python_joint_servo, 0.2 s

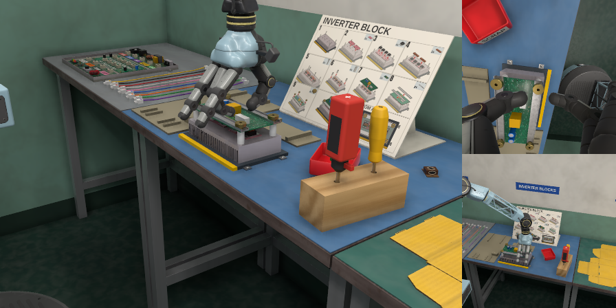R joints -3 41 -51 108 40 51 113, 573 -359 116, -1 0 -100, -100 1 1, 36, tips 0 -32 156, 30 125 157, 0 28 161, -30 125 157. Torso joints 461. Base. Camera -87 -1140 457, 58 71 -40, 78 -63 0
arm.servo_j([-0.048, 0.708, -0.886, 1.884, 0.696, 0.896, 1.968])
arm.gripper.move(0.036)
arm.move_thumb(0.000, -0.032, 0.156)
arm.move_index(0.030, 0.125, 0.157)
arm.move_middle(0.000, 0.028, 0.161)
arm.move_ring(-0.030, 0.125, 0.157)
torso.move(0.461)
base.move(0.000, 0.000, 0.000)

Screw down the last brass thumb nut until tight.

arm.servo_j([0.024, 0.659, -0.779, 1.885, 0.612, 0.855, 1.604])
arm.gripper.move(0.029)
arm.move_thumb(0.000, -0.027, 0.157)
arm.move_index(0.030, 0.125, 0.156)
arm.move_middle(0.000, 0.024, 0.160)
arm.move_ring(-0.030, 0.124, 0.156)
